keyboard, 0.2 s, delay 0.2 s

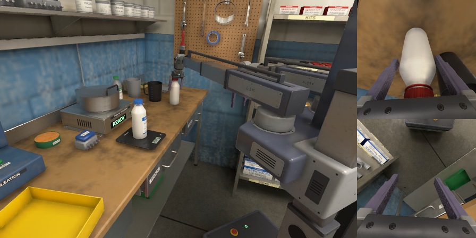R 398 447 1202, 0 100 0, -90 0 -43, 80. L -8 437 1474, -12 95 27, -91 0 -41, 80. Camera 558, 2 42 91, 100 -4 0

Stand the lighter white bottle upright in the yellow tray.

L> d1 x16
